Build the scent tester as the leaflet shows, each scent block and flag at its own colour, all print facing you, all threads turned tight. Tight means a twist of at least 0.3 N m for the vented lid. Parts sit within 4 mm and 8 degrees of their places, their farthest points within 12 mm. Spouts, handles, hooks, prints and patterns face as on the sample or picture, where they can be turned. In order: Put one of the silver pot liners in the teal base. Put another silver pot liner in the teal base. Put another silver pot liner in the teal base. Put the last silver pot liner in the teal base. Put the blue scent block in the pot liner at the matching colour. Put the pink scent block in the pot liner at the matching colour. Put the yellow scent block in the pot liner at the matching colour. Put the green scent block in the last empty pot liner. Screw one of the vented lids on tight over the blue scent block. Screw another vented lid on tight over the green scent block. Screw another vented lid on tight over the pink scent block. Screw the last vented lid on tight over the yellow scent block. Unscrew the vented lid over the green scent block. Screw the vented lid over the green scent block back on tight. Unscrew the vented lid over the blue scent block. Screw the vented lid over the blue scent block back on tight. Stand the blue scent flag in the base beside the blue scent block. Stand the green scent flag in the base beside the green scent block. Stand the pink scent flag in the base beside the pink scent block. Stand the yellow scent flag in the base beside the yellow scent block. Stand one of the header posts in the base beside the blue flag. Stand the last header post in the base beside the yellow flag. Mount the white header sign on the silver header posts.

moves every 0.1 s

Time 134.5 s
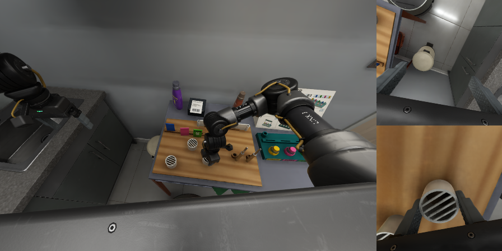C555 R527669312500600500528500404057e578574333 L395596315500600500400500497110e357512270

R500482500
R503472502500498500500
R507468505500496499500
R516469512500491500500e518468502
R527473520500484500500
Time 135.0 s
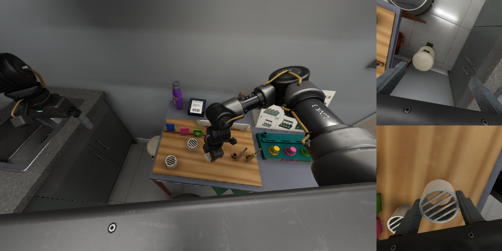C555 R530657314500600500533500406057e582563334 L395596315500600500400500497110e357512270

R539478525500477500500
R546483525500474500500
R552488523500472500500
R554491520500471500500
R554493515500470499500
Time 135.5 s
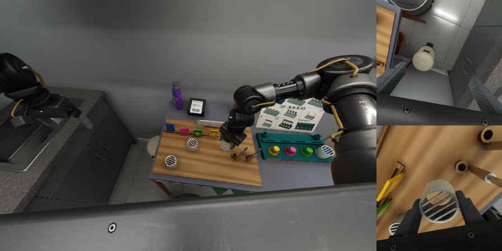C555 R553649326499600500571500430057e608553326 L395596315500600500400500497110e356512270

R555493511500470499500e548487472
R556494508501471500500e546487468
R557495504500471500500
R558496501500471500500
R558496499500471499500
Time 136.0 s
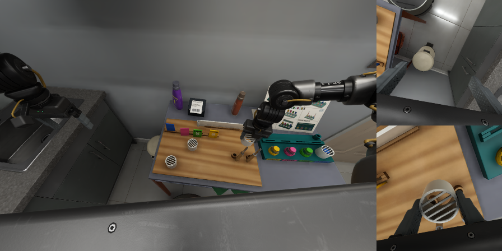C555 R582646330500600500597500474057e631548309 L395596315500600500400500497110e357512270

R558496497501471499500
R557497496501471500500
R557497495500471500500
R557498494500471499500
R556499493500471499500e519498464
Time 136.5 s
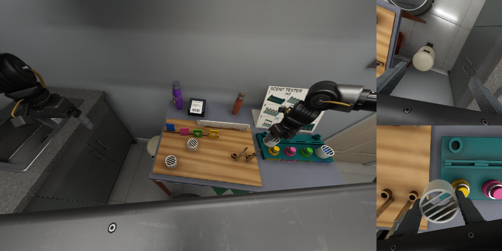C555 R611644328500600500597500524057e647547288 L395596315500600500400500497110e356512270

R557499492500470500500
R557498492500469500500
R557499492500469499500
R557501493500469499500
R557502493500468499500
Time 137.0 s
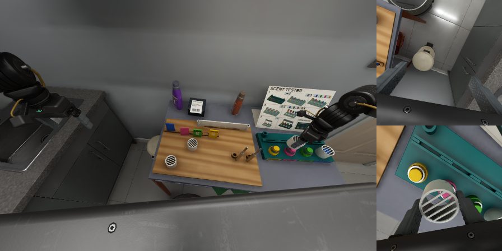C555 R640644324500600500571500570057e655548272 L395596315500600500400500497110e357512270

R556505494500468499500
R555509495500468499500
R546512497500475500500
R533514499501484500500
R518511500501491499500
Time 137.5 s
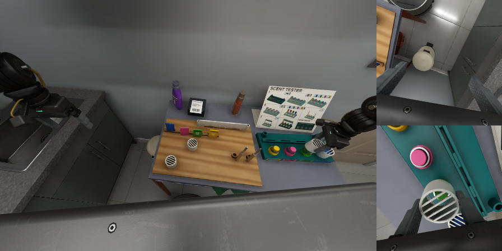C555 R665649322499600500533500594057e655550269 L395596315500600500400500497110e356512270

R507506500
hold
hold
hold
R500507499
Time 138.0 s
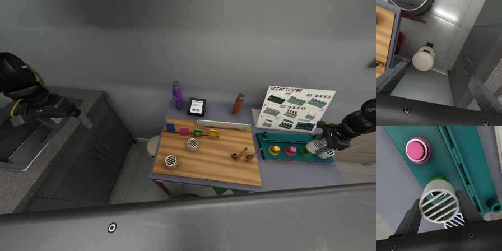C555 R667650322500600501530499595057e656551269 L395596315500600500400500497110e357512270

R501516499500501500500
R501523498
R500523500
R500518500500500500500
R499511500
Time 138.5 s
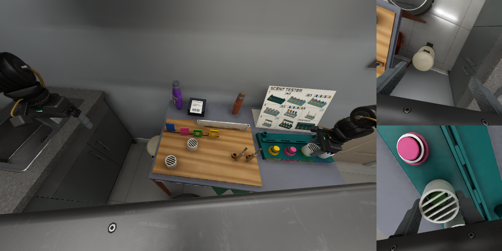C555 R667660321500600500531500595057e654553273 L395596315500600500400500497110e356512270

R499507500
R500505499
hold
R500502500
hold
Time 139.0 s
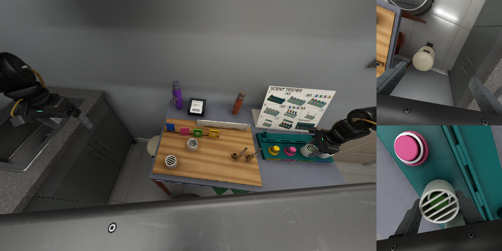C555 R667662322500600500531500595057e654554274 L395596315500600500400500497110e357512270

hold
R500502500500524500500
R500503500500548500500
R499503500500561500500
R499503500500563501500
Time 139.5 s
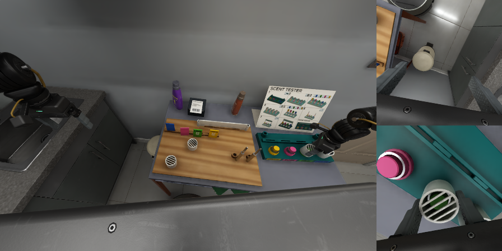C555 R667662322500600500574499567057e654555274 L395596315500600500400500497110e357512271

R499503500500563501500
R499503500500562501500
R499503500500562501500
R499503500500562501500
R499503501500563501500
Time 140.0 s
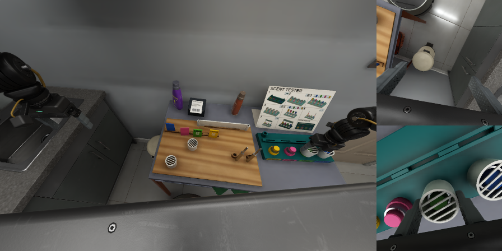C555 R667662321501600500594499466057e654557273 L395596315500600500400500497110e357512270

R499503501500563501500
R499503501501562501500
R500503501501562501500
R500503501501562501500e500500499
R500503501501563500500
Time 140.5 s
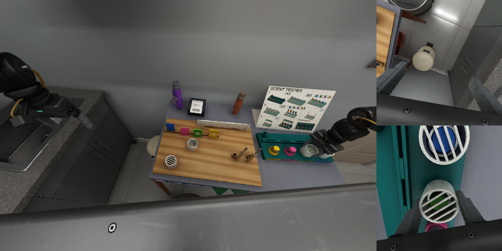C555 R667662321500600499513499401057e654558273 L395596315500600500400500497110e357512270

R500503501501563500500
R500503501501562500500
R500503501501562500500
R500503501501562500500
R500503500501562500500
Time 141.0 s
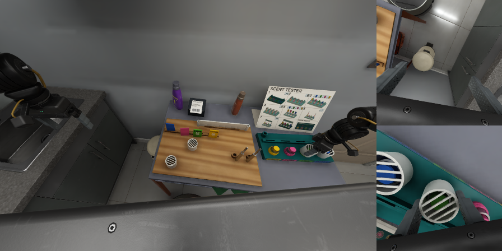C555 R667662322500600499418500443057e654560272 L395596315500600500400500497110e357512271

R500503500501562500500
R500503500501562500500
R500503500500563500500e500501501
R500503500500563500500
R500503500500563500500
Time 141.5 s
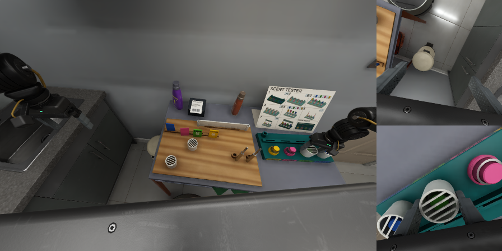C555 R667663322500600500411500546057e654561272 L395596315500600500400500497110e357512271

R500503500500562500500
R500503500500559500500
R500502500500538500500
R500502500500515500500
hold
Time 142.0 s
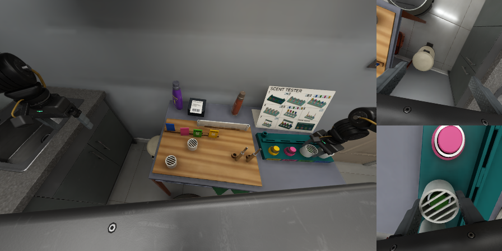C555 R667663322500600500468500595057e654562271 L395596315500600500400500497110e357512271

R500502500500501500500
hold
hold
R500502500500500500514
hold
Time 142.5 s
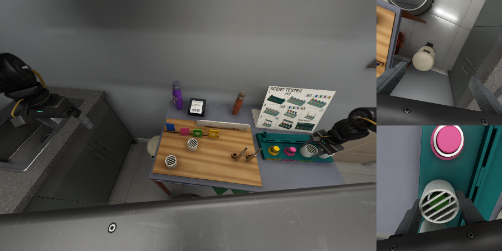C555 R667663322500600500469500595063e654562271 L395596315500600500400500497110e357512271

R500502500
hold
R499499500500486500500
R499499500500463500500
R499500500500444500500
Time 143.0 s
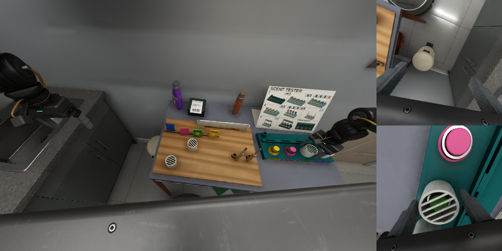C555 R667663321500600500448500585071e654562271 L395596315500600500400500497110e357512270

R500500500500438500500e500496503
R500499500500437500500
R500499500501436499500
R500500499500435499500
R500500499500436500500
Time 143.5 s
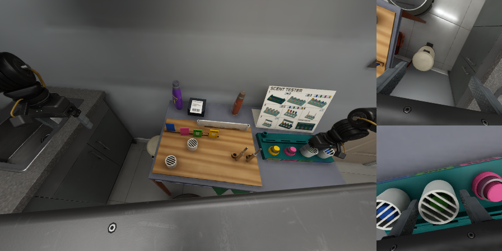C555 R667663321500600500400500491071e654560271 L395596315500600500400500497110e357512270

R500500500500437500500
R500500500500437500500
R500499501500436500500e499495503
R500499500500437500500
R500499500501436500500
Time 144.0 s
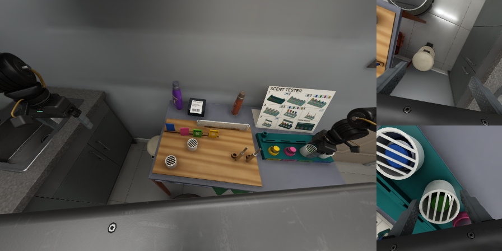C555 R667663322500600500463500407071e654559272 L395596315500600500400500497110e356512270

R500500499500435499500
R500500500500436499500
R500500501500436500500
R500500500500450500460
R500500500500473500460
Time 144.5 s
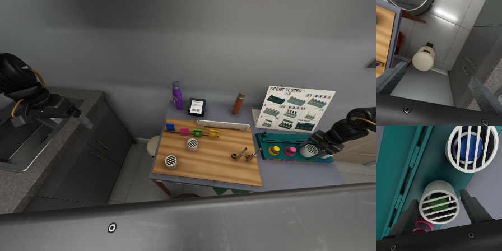C555 R667663321500600500564500423071e654558273 L395596315500600500400500497110e357512270

R500499500500492500460
R500499500500500500460
R500499500500501500490
R500499500500500500490
R500500500501513500490
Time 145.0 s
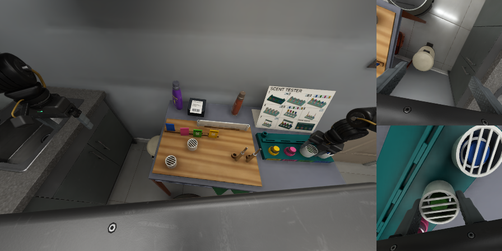C555 R667663321500600500569500427057e654558273 L395596315500600500400500497110e357512270

R500501500501537500500
R500501500501556500500e501500500
R500502500501563500500
R500502500501564500500
R500502500501564500500
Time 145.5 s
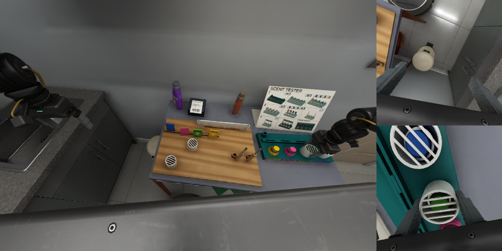C555 R667663321500600500477500403057e654559273 L395596315500600500400500497110e357512270

R500502500500564500500
R500502500500564500500
R500502500500563500500
R500502500500564500500
R500502500500564500500e500500500
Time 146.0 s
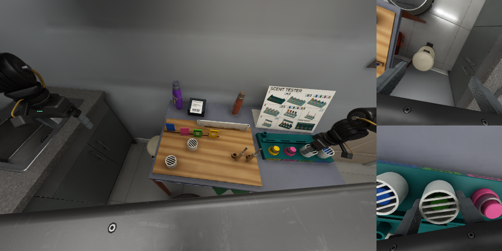C555 R667663321500600500402500478057e654561272 L395596315500600500400500497110e357512270

R500502500500564500500
R500502500500564500500
R500502500500564500500
R500502500500565500500
R500502500500564500500
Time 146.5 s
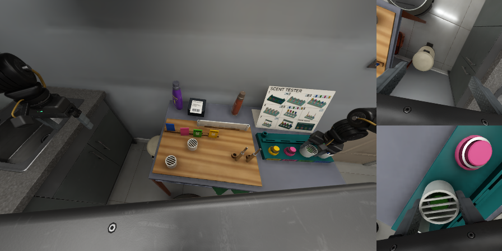C555 R667663321500600500438500579057e654561271 L395596315500600500400500497110e357512271

R500501500500551500500
R500501500500526500500
R500501500500508500500
hold
hold
R500501500500500500514
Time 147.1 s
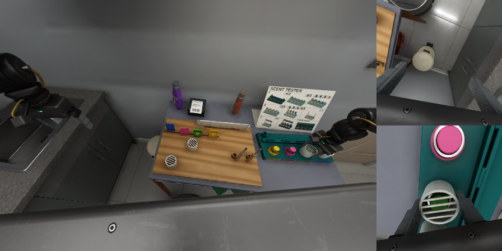C555 R667663321500600500469500595057e654562271 L395596315500600500400500497110e357512270

hold
hold
hold
R500501501500495500500
R500500500500475500500
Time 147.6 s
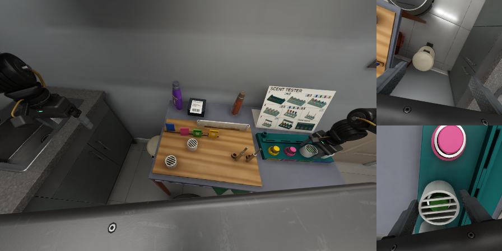C555 R667664321500600500464500593071e654562270 L395596315500600500400500497110e356512270

R500499500500452500500
R500499500500439500500e500496504
R500500500500437500500
R500499500500437500500
R500500499500436500500
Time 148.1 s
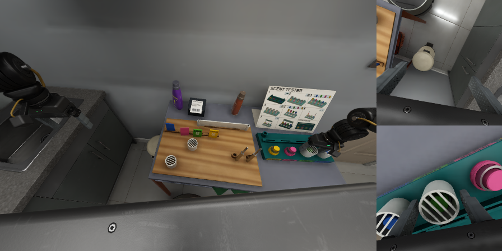C555 R667663321500600500401500514071e654560271 L395595315500600500400500497110e357512270

R500499500500436500500
R500500500500436499500
R500500500500437499500
R499500500500436500500e499495501
R500499500500437500500
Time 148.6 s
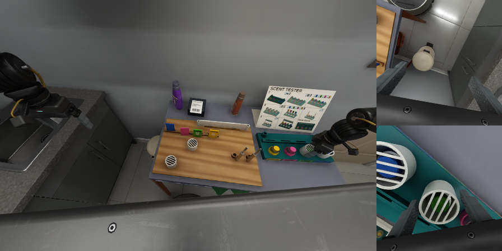C555 R667664321500600500444500417071e654560272 L395596315500600500400500497110e357512270

R500499500500437500500
R500500499500436500500
R500500500500436500500
R500500500500436500500
R500500500500441500460
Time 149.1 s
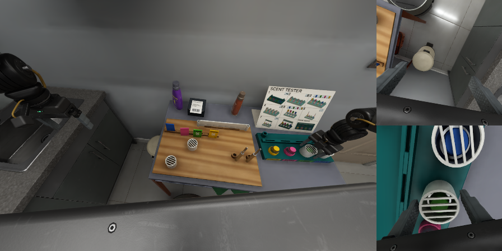C555 R667664321500600500550500413071e654559273 L395596315500600500400500497110e356512270

R500499500501460500460
R500499500501483500460
R500500499500498500460
R500500500500501500460
R500500500500500500490
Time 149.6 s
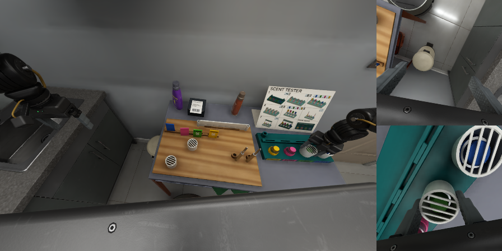C555 R667663321500600500569500428057e654559272 L395596315500600500400500497110e356512270

R500500500500504500490
R500501500500525500490
R500502500500548500500e500501502
R500502500500561500500
R500502500500563500500
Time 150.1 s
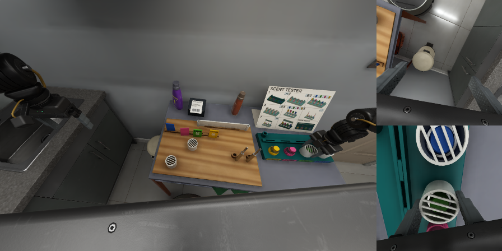C555 R667663322500600500511500401057e654559273 L395596315500600500400500497110e357512271

R500502500500564501500
R500502500500564501500
R500502500500564501500
R500502500500564501500e500501502
R500502500500564501500
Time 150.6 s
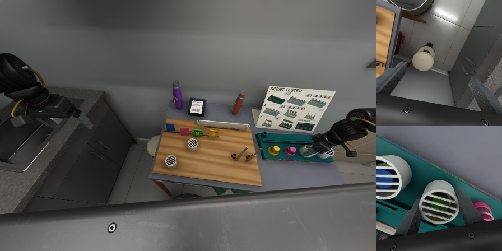C555 R667663321501600500415500447057e654560272 L395596315500600500400500497110e357512270

R500502500500563501500
R500502500500564501500
R500502500501564501500
R500502500501564501500
R500502500501564501500
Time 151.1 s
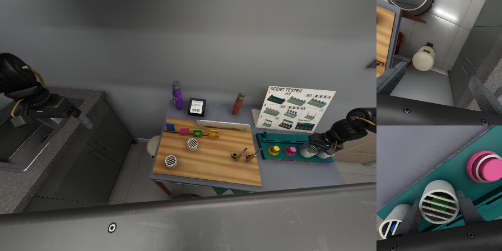C555 R667664321500600499416501554057e654561272 L395596315500600500400500497110e357512270

R500502500501564501500
R500502500501559500500
R500502500501540500500e501499501
R500502500501517500500
hold
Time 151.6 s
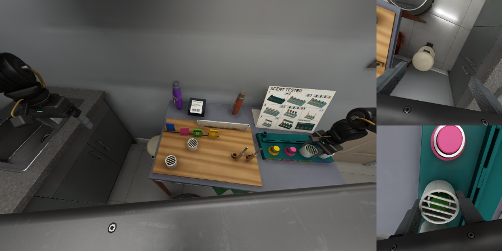C555 R667663321500600499469501595057e654562272 L395596315500600500400500497110e357512270

hold
R500502500501500500514
hold
hold
R500502501501499500500
R501500500500495500500
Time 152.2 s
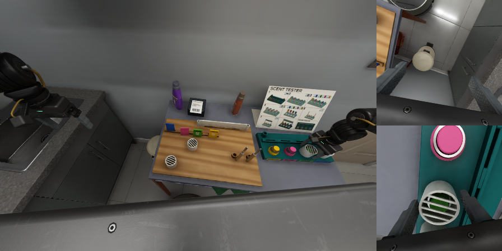C555 R667664321500600500468500595071e654562271 L395596315500600500400500497110e357512270

R500499500500475500500
R499499500500452500500
R500499500501440500500
R500500500500437500500
R500500500500436500500
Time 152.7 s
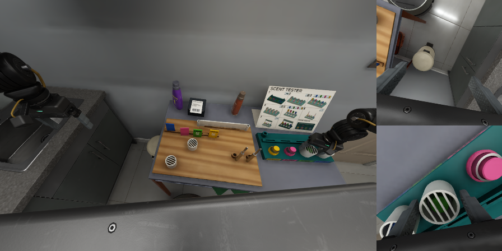C555 R667664321500600500407500536071e654561271 L395596315500600500400500497110e357512270

R500500500500437500500
R500500500500437500500
R500499500500437500500e499495501
R499500500500435500500
R500499500501436500500
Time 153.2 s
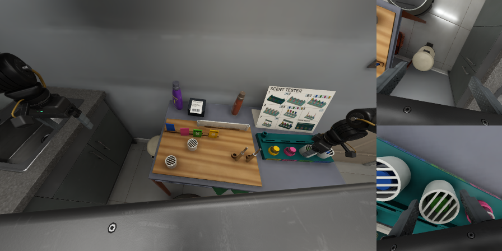C555 R667664322500600500427500431071e654560272 L395596315500600500400500497110e357512270

R500500500500436499500
R501500500500437499500
R499500500500436500500
R500499500500435500500
R500499500500436500500e500496503
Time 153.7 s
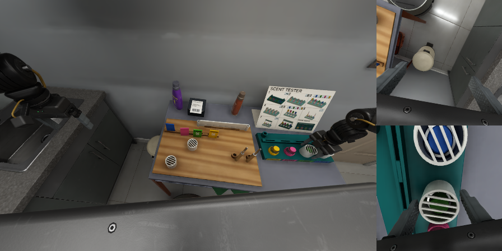C555 R667664321500600500531500405071e654560272 L395596315500600500400500497110e357512270

R500500500500440500460
R500500500501462500460
R500500499500484500460
R500500499500498500460
R500500500500500500460
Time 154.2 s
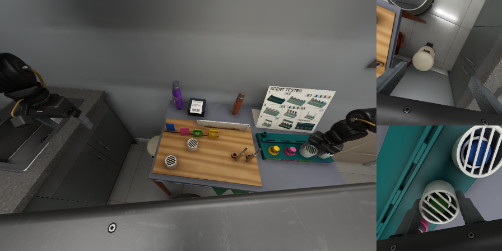C555 R667664321500600500569500428057e654558273 L395596315500600500400500497110e356512270

R500500500500500500490
R500500500500504500490
R500501500500524500490
R500502500500547500500
R500503500500559500500
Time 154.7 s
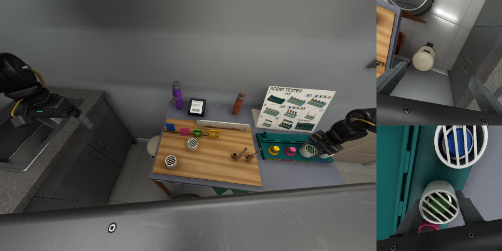C555 R667664322500600500534500406057e654559273 L395596315500600500400500497110e357512271

R500503500500561500500
R500503500500563501500
R500504500500562501500e500502502
R500504500500562501500e499500500
R500504500500562501500
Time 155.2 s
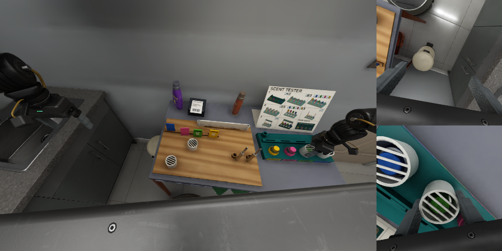C555 R667664322500600500433500426057e654560273 L395596315500600500400500497110e357512271

R500504500500562501500
R500505500500562501500
R500505500500562501500
R500505500500563501500
R500506500500562501500
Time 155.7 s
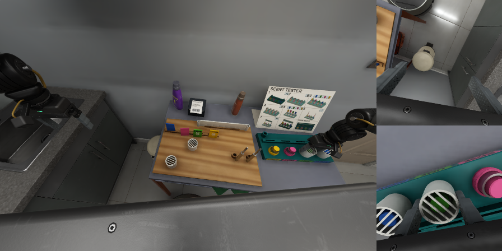C555 R667664322500600500403500525057e654562272 L395596315500600500400500497110e357512271

R500506500501558500500
R500506500501537500500
R500506500501516500500
hold
hold
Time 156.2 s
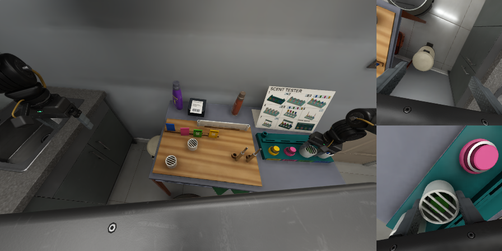C555 R667664322500600500423500564057e654563272 L395596315500600500400500497110e357512271

R500506500501505500500
R500506500501509500500
hold
R500506500501503500500
hold
